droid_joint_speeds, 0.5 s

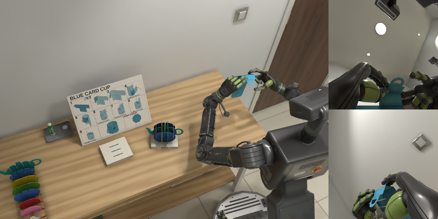R joints 39 43 -48 114 -6 2 136, 484 -17 340, 2 100 3, 92 -3 39, 80, tips 15 -1 124, 24 94 126, 6 94 126, -10 40 66, -21 39 60. L joints 34 21 -30 83 -8 63 44, 496 37 355, 35 -89 29, 47 -10 -88, 0, tips 15 -43 124, 23 -53 125, 6 -53 125, -10 -43 56, -22 -42 51. Torso joints 420. Base. Camera -552 822 1643, 59 -20 -79, -28 -96 3

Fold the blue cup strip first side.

[-0.14, -0.02, 0.06, 0.05, -0.02, 0.00, -0.04, 0.18, 0.000, 0.000, 0.000, 0.000, 0.000, 0.000, -0.002, 0.000, -0.002, 0.000, 0.000, 0.000, 0.000, 0.000, 0.000, 0.00, 0.00, 0.00, 0.00, 0.00, 0.00, 0.00, 1.00, 0.000, 0.000, 0.000, 0.000, 0.000, 0.000, 0.000, 0.000, 0.000, 0.000, 0.000, 0.000, 0.000, 0.000, 0.000, 0.000, 0.000, 0.000, 0.000]
